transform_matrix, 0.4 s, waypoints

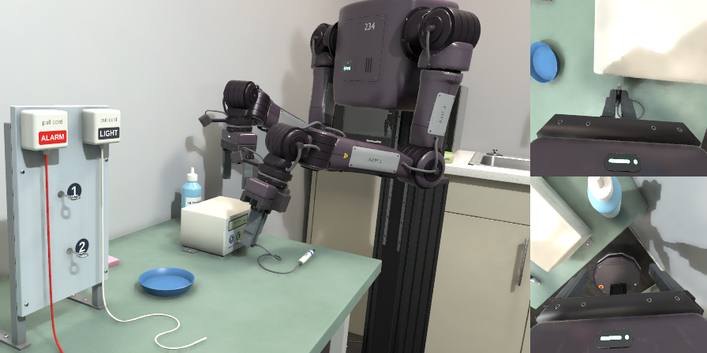R 441 -50 909, 0 0 -100, 0 -100 0, 110. L 519 201 840, 31 -4 -95, -79 -56 -24, 9. Camera 914 991 1140, -46 -87 -19, -89 46 7
right matrix: 1.000 -0.001 -0.001 0.441 -0.001 -1.000 -0.002 -0.050 -0.001 0.002 -1.000 0.909; gripper: 0.110
left matrix: 0.524 -0.793 0.309 0.519 -0.827 -0.561 -0.037 0.201 0.203 -0.237 -0.950 0.840; gripper: 0.009

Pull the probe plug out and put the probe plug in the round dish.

right matrix: 1.000 -0.001 0.000 0.441 -0.001 -1.000 -0.001 -0.050 0.000 0.001 -1.000 0.909
left matrix: 0.837 -0.468 0.284 0.650 -0.481 -0.876 -0.028 0.253 0.262 -0.113 -0.958 0.858; gripper: 0.000
